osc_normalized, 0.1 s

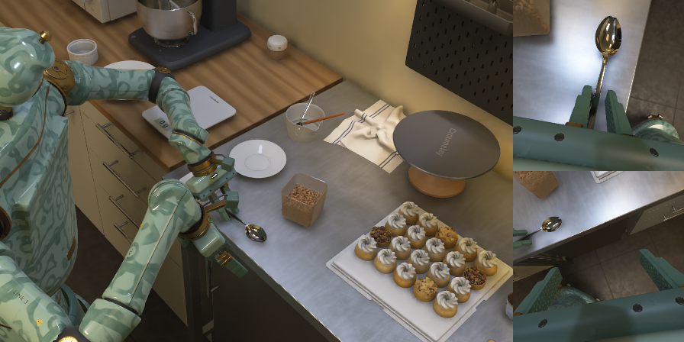R 526 -124 164, 40 29 -87, 58 -81 0, 110. L 507 121 18, 47 -26 -85, -66 -74 -14, 21. Camera 639 -1011 1195, -5 74 -68, 100 8 2

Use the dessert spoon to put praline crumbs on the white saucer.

[0.000, 0.000, 0.000, 0.000, 0.000, 0.000, -1.00, 0.000, 0.005, 0.008, 0.000, 0.000, 0.000, 1.00]
